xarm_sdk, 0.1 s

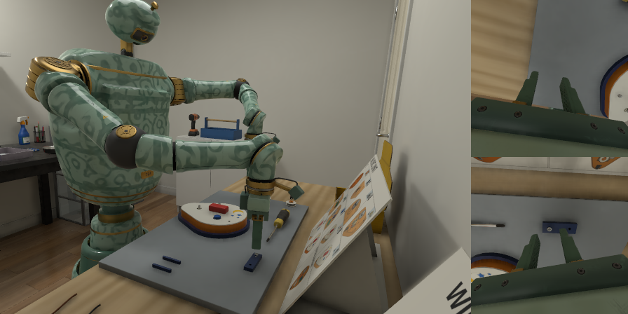R 599 -121 830, -1 0 -100, 28 -96 0, 35. L 431 266 886, 0 0 -100, 1 -100 0, 38. Base. Camera 795 -705 1150, -40 90 -19, 91 42 4
right.set_servo_cartesian([598.9, -120.9, 829.9, -180.0, 0.3, 16.4])
right.set_gripper_position(269)
left.set_servo_cartesian([431.5, 266.2, 886.0, -179.9, 0.0, 0.7])
left.set_gripper_position(295)
base.move(0.0, 0.0, 0.0)

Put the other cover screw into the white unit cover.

right.set_servo_cartesian([599.1, -119.9, 827.4, -180.1, 0.0, 16.3])
base.move(0.2, 0.2, 0.0)
